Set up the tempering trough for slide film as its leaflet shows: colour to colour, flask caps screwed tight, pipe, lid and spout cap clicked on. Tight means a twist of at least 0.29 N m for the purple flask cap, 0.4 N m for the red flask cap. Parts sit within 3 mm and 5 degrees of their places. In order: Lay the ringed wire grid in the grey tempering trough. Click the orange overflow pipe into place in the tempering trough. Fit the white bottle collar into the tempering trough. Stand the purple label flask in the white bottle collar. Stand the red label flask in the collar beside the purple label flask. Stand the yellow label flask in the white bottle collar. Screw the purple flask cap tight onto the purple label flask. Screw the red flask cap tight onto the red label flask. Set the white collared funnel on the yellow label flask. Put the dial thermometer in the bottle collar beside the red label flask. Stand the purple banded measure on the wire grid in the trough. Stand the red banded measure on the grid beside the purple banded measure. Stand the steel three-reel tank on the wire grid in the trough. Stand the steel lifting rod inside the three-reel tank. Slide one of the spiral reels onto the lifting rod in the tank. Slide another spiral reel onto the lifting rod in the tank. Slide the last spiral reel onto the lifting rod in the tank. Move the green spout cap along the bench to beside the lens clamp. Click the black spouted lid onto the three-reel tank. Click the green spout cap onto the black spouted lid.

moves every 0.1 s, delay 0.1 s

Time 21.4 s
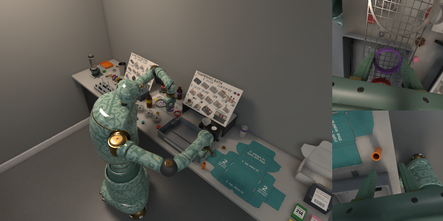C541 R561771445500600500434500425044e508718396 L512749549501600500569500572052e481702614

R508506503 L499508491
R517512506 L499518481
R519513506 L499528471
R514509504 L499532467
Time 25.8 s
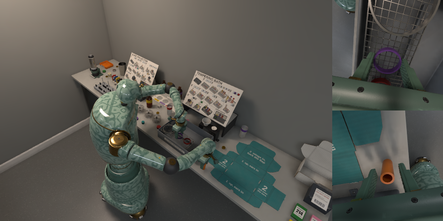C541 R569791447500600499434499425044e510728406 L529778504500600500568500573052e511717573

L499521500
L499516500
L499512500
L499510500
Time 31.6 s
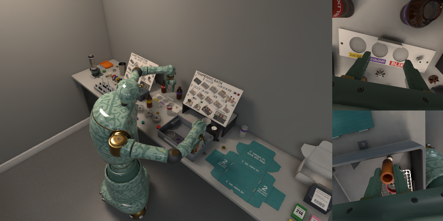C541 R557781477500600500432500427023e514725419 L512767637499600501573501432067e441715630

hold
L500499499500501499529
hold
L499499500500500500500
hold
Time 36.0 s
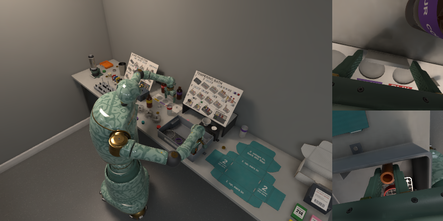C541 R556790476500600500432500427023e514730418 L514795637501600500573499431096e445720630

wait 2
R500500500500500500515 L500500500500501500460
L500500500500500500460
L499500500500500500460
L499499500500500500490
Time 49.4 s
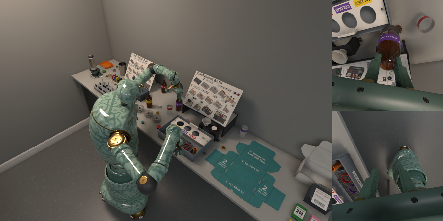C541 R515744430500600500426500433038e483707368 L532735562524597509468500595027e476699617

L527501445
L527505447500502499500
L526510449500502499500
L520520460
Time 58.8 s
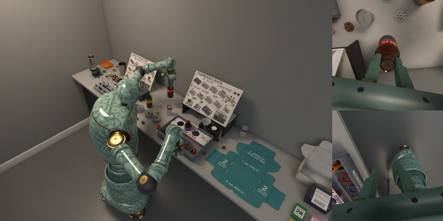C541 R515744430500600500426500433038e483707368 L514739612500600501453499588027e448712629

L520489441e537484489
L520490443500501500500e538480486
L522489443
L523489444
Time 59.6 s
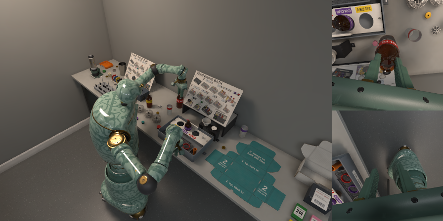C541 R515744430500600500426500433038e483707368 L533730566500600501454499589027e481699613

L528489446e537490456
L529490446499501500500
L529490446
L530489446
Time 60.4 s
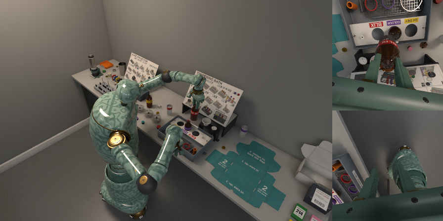C541 R515744430500600500426500433038e483707368 L558724523499600501454499589027e507690572

L511546480
L504546492499501499500e508536500
L500539498
L499530501
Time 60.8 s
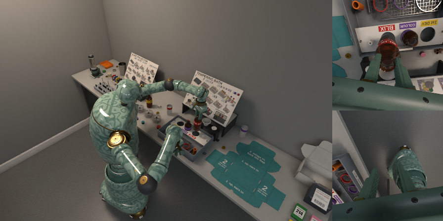C541 R515744430500600500426500433038e483707368 L562742515500600500455500589027e512702564

L499518500
L499507500
L499501500
hold
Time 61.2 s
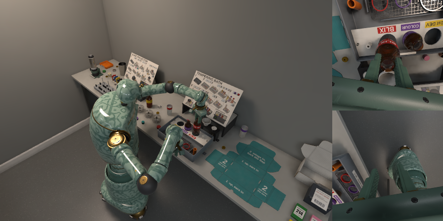C541 R515744430500600500426500433038e483707368 L562749515500600500455500589027e512709565

hold
L499501501
L499504502
L499507503
L499509502
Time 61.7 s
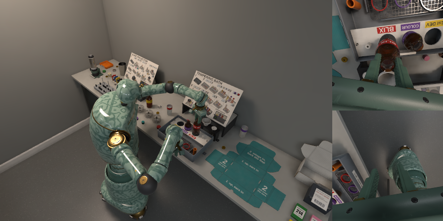C541 R515744430500600500426500433038e483707368 L562750516500600500455500589027e512709566

L498513500
L499516500
L499518501
L499517501
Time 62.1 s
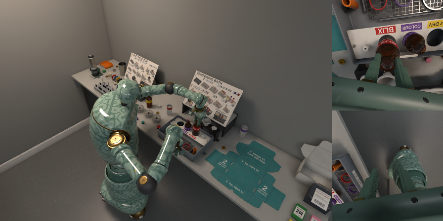C541 R515744430500600500426500433038e483707368 L562756516500600500455500590027e512713567

L499518500
L499517500
L499517500
L499514501
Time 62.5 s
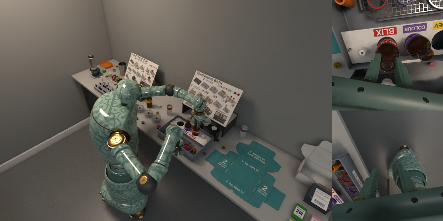C541 R515744430500600500426500433038e483707368 L562763516500600500455500589027e512718568

L499508500
L499502500
hold
hold
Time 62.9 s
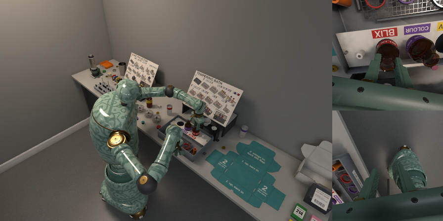C541 R515744430500600500426500433038e483707368 L562768516500600500455500589027e512720568

R499500500500500500512 L500500500500500500514
hold
hold
R500499500
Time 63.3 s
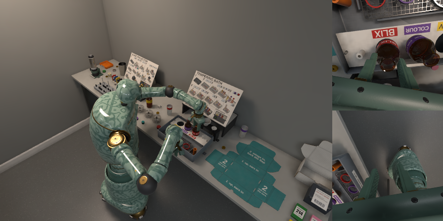C541 R514744430500600500426500433038e483707368 L562768516500600500455500589041e512720568

hold
hold
R501500501499501500500 L499497501
R511501507500505500500 L499483501
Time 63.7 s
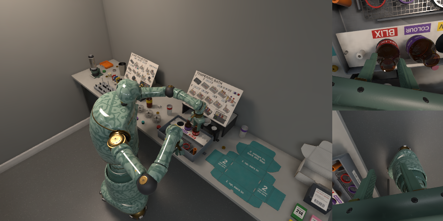C541 R515744430500600500426500433050e483707368 L562768516500600500455500589041e512720568

R523502515500510500500 L497467503
R534504522500516500500 L487457510500501500500
R541506526500519500500 L474457520500503500500e491475530
R544506529500520500500 L462469531500504501500e485483543
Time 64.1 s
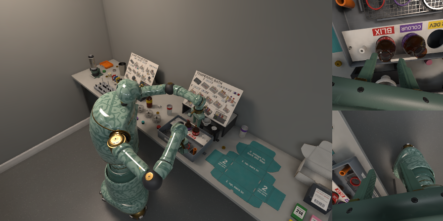C541 R523745435499600500418499443050e490707374 L560756518501600500456500590041e511713571

R545505529500520499500 L454482537500505501500
R546506529500520499500 L450491540500505501500
R544506528500520499500 L449492541500505501500
R539505525500518499500 L449492541501505501500
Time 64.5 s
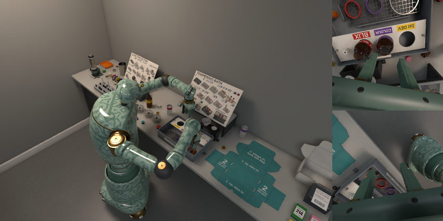C541 R542748447499600500405499469050e503707389 L542747532501600500462501592041e503708591

R533504520500515499500 L450492540501505501500e464496543
R525503515500511499500 L454493536500505502500e464501538
R518502511500508499500 L459494532500505502500
R510500506 L467495525
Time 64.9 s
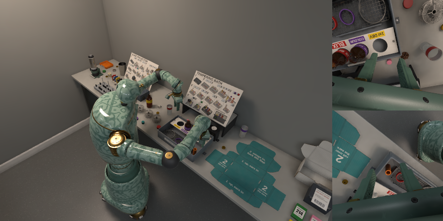C541 R556750456498600500400498490050e510708403 L522744548501600500469500595041e488706609

L476497517501502501500
L487499509
hold
hold
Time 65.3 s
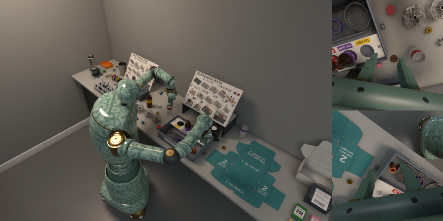C541 R559750457499600500400499494050e511708405 L512743555501600500472500596041e478706617

R499500500
B500500501
B499500507
B498499518
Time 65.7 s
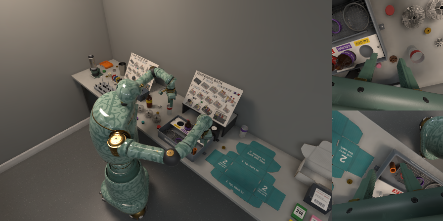C541 R559750457499600500400499494050e511708405 L512743556500600501472500596041e478706617

B497498531
L499499501 B496497544
B494497555
B493496564
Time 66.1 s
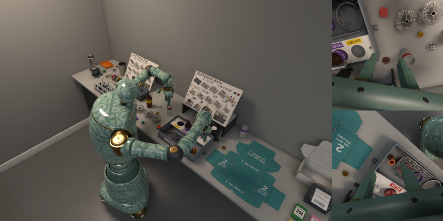C541 R560750469499600500401499486050e517708413 L506743563500600501464499593041e467706621

B493496571
B492495575
B492495579
R499499500 B492495578
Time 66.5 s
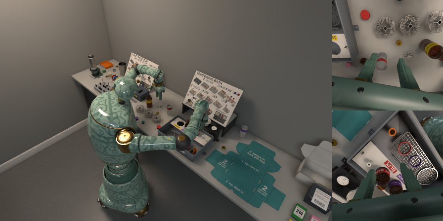C541 R558750497499600500406499466050e527708433 L486743578500600501446499584041e437706627

B492496576
B492496571
B493496565
B495497556
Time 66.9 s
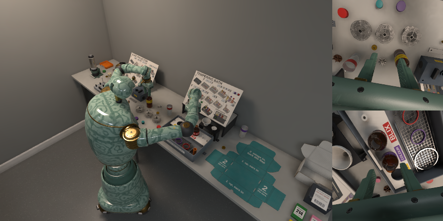C541 R550750526499600499416499446050e534708457 L462743590500600501429500570041e403706626

B496498544
B497498532
B498499519
R500499499501501500500 B499500509
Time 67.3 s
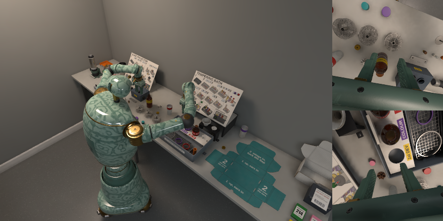C541 R542750543500600499424499435050e536708473 L447743594500600501420500560041e383706623

B499500510
B497500521
B496501535
B494501547
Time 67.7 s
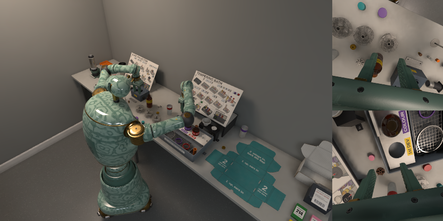C541 R540750548499600500426500433050e536708477 L442743595500600501418499557041e377706621

B493501558
R500500499 B492501567
B492501573
B491501577
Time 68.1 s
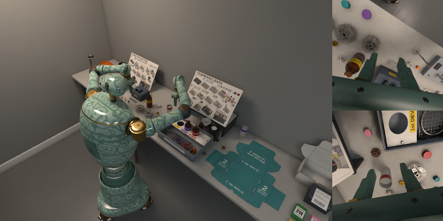C541 R525750567499600500438500422050e532708497 L421743598500600501410499543041e353706613

B491501580
B491502578
B491502576
B491501569
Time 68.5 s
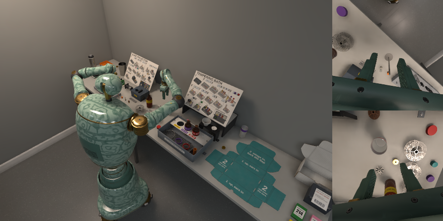C541 R500750590500600500457500410050e523708523 L391743596500600501402500521041e321706596

B492501563
B494501552
B496501540
B497500528
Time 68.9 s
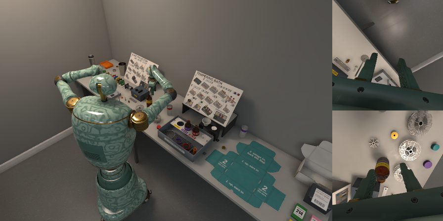C541 R476750603500600500474500403050e511708542 L368743590500600501400500503041e300706576

B498500515
hold
hold
hold
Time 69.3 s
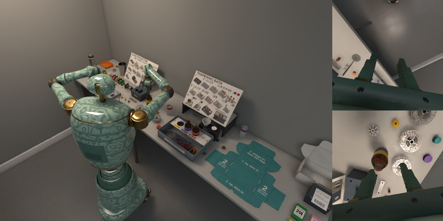C541 R468750607500600500479500402050e507708547 L361743587500600501400500497041e294706570

hold
hold
R496507509
R493515519
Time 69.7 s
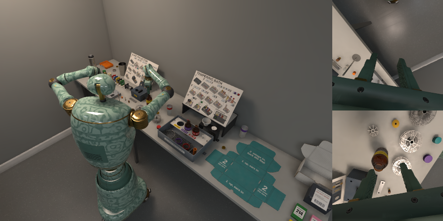C541 R468750607500600500479500402050e507708547 L362743587499600500400499498041e294706570

R492517521
R493512517
R496506509
hold
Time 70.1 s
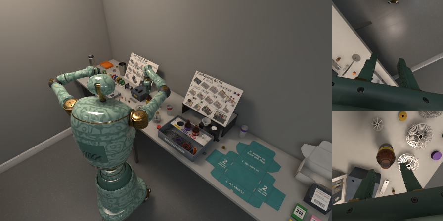C541 R466756614500600499479499402050e500711551 L362743587499600500400499498041e294706570

hold
hold
R500510500
R500521500501500500500
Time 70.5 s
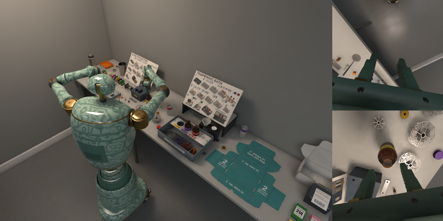C541 R465757615500600500479500402050e499711552 L362743587499600500400499498041e294706570

R501526500
R501524500
R500519499
R499514499
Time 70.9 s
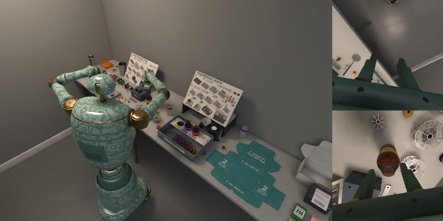C541 R466767615500600500479500402050e500717552 L362743587499600500400499498041e294706570

R500508499
hold
hold
hold
R500499500500500500474
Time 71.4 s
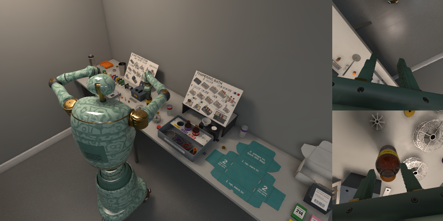C541 R466770615500600500479500402050e500719551 L362743587499600500400499498041e294706570

hold
hold
hold
R500491499
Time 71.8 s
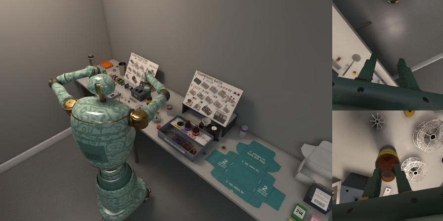C541 R466770615500600500479500402028e500719551 L362743587499600500400499498041e294706570

R500477499500500500494
R503462493
R508452484e514476491
R515457472
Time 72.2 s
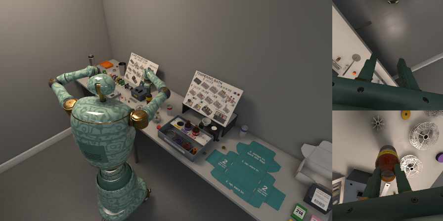C541 R466760614500600500479500402028e501714551 L362743587500600500400500498041e294706570

R522470459
R528484450
R530491447499501500500
R531494447
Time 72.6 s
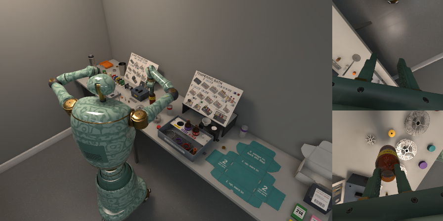C541 R476749597500600501479501402027e515708541 L362743587500600500400500498041e294706570

R532495449
R535495450
R538495452500501500500
R542495454
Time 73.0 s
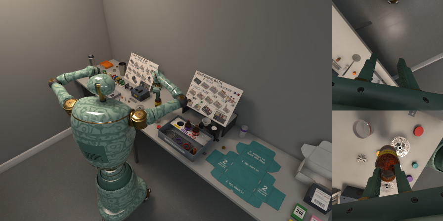C541 R490747576500600501478501402027e530708522 L362743587500600500400500498041e294706570

R544495458
R546495460
R548495463
R549496465499501500500
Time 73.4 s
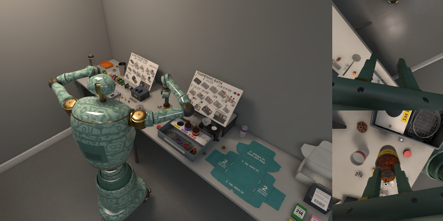C541 R508745559500600501478501402027e539708499 L362743587500600500400500498041e294706570

R550497466
R547499469
R540504473
R530508481500501499500
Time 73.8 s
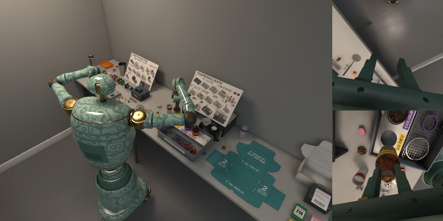C541 R528744546499600501477500403027e541711480 L362743587500600500400500498041e294706570

R518513489
R508511495
R502505498
hold
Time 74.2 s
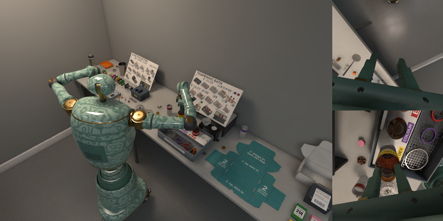C541 R534749542500600500476500403027e540713472 L362743587499600500400499498041e294706570

hold
R499509500
R499518500
R499521500
